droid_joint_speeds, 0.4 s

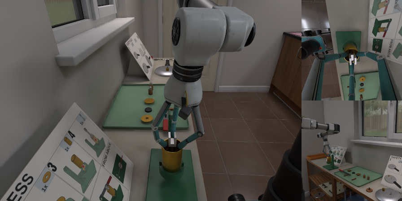R joints 82 12 -104 106 73 -86 134, 488 67 179, 10 -13 -99, 80 -58 16, 34, tips 0 -23 199, 21 12 199, -20 12 199. Torso joints 514. Base. Camera 535 448 525, 2 -87 -50, -100 0 -4

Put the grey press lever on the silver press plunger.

[0.03, 0.01, 0.04, 0.02, 0.04, -0.04, 0.00, 0.75, 0.000, -0.009, -0.001, 0.006, 0.003, 0.000, -0.007, 0.003, -0.001, 0.000, 0.000, 0.000, 0.000]
